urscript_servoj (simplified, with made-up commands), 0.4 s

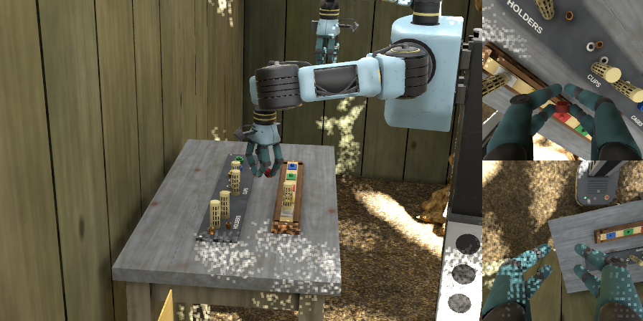R joints 17 107 -5 121 -70 92 118, 358 -381 301, 0 0 -100, 0 100 0, 34, tips 19 -25 131, 19 25 131, -19 25 131, -19 -25 131. L joints 86 34 -104 107 -98 75 37, 422 88 97, 1 -1 -100, 79 -61 1, 2, tips 19 10 129, 19 -8 129, -19 -18 132, -19 18 132. Torso joints 790. Base. Camera -30 1675 734, 29 -89 -35, -95 -31 1
right: servoj([0.2932, 1.8676, -0.0844, 2.1091, -1.2130, 1.6074, 2.0594])
right: rq_move(178)
right: set_thumb([0.019, -0.025, 0.131])
right: set_index([0.019, 0.025, 0.131])
right: set_middle([-0.019, 0.025, 0.131])
right: set_ring([-0.019, -0.025, 0.131])
left: servoj([1.5035, 0.5925, -1.8079, 1.8671, -1.7145, 1.3165, 0.6461])
left: rq_move(251)
left: set_thumb([0.019, 0.010, 0.129])
left: set_index([0.019, -0.008, 0.129])
left: set_middle([-0.019, -0.018, 0.132])
left: set_ring([-0.019, 0.018, 0.132])
set_torso([0.790])
set_base([0.000, 0.000, 0.0000])

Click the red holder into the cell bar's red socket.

right: servoj([0.2918, 1.8666, -0.0846, 2.1097, -1.2150, 1.6061, 2.0601])
right: set_index([0.019, 0.025, 0.132])
right: set_middle([-0.019, 0.025, 0.132])
right: set_ring([-0.019, -0.025, 0.132])
left: servoj([1.6399, 0.6260, -1.7059, 1.9231, -1.5522, 1.4578, 0.6378])
left: set_thumb([0.019, 0.009, 0.129])
left: set_middle([-0.019, -0.008, 0.129])
left: set_ring([-0.019, 0.008, 0.129])
set_base([0.000, 0.000, -0.0001])
